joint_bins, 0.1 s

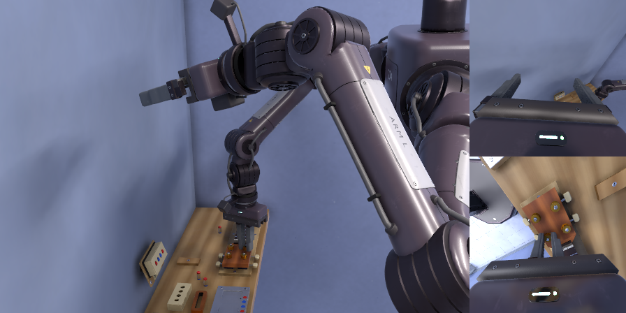R joints 80 53 -119 88 -53 -5 -122, 450 -324 898, 0 0 -100, 92 -40 0, 14. L joints 24 67 21 139 -67 -4 -69, 473 194 1428, 80 -53 -29, -54 -84 5, 110. Torso joints 898. Base. Camera 260 1003 1592, 15 -94 -31, -99 -15 -3

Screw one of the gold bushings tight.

127 128 129 128 127 128 134 17 128 128 128 128 128 128 128 255 128 128 128 128
